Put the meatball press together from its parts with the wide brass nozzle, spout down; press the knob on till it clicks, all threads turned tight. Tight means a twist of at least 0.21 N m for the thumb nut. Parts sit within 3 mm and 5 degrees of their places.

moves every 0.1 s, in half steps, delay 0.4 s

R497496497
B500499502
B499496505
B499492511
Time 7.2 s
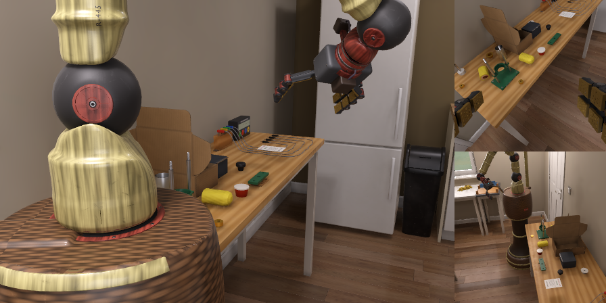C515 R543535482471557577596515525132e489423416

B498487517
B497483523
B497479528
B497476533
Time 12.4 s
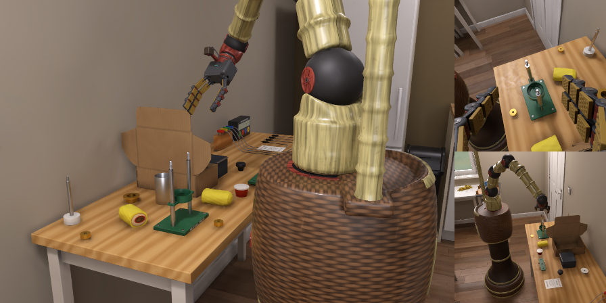C515 R474557584469571436416511553086e527448547

R413558512522422507500
R415562515522422510500
R417564524522424513500
R420568533523424517500
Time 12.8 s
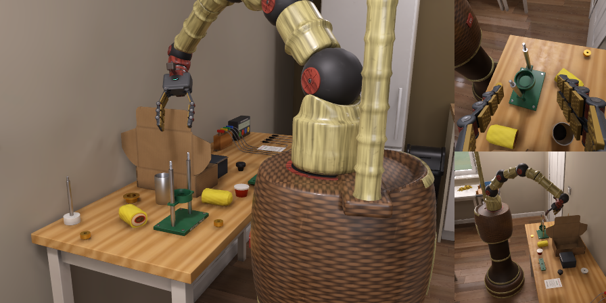C515 R451573589511579440401507490082e502469552

R422572544523424520500
R426574549520424523500
R433578548517424525500
R439580545515424529500
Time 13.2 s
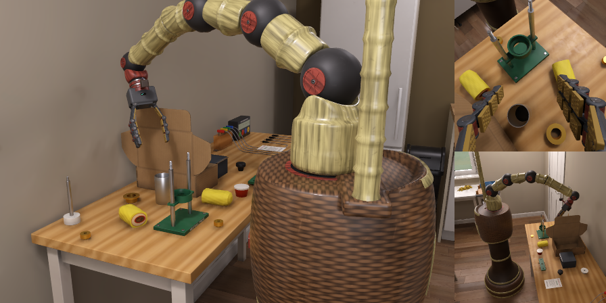C515 R432588595531589466422503437082e483487548

R452582539512424532500
R464582531508424533500
R476578524502428533500
R485572516499434530500
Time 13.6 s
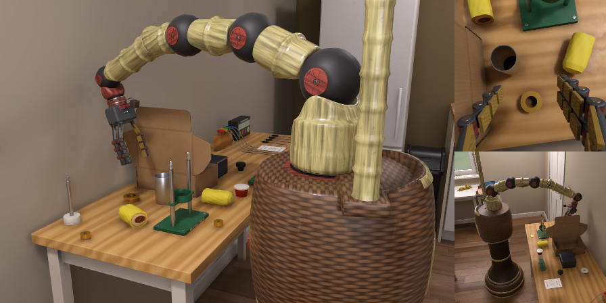C515 R417606605525596492468501405082e474500545

R495558510498448523500
R501540504499464517500
R506518500499482511500
R506502498500494506500
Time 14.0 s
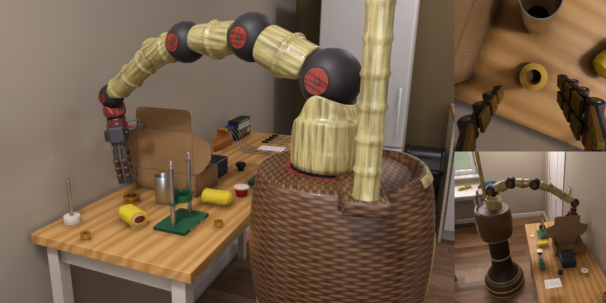C515 R412622609508600501515499401082e476504546

hold
R503494497
hold
hold
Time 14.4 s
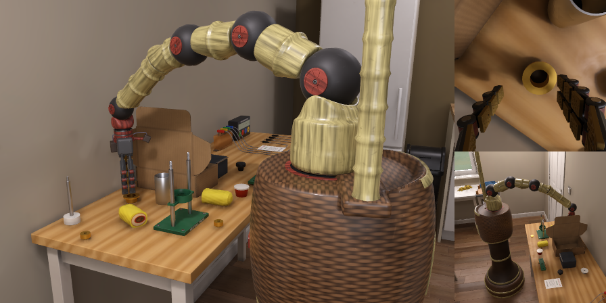C515 R411628610500600500532500405082e478504547

R503494497
R505492496
hold
R505494496
hold
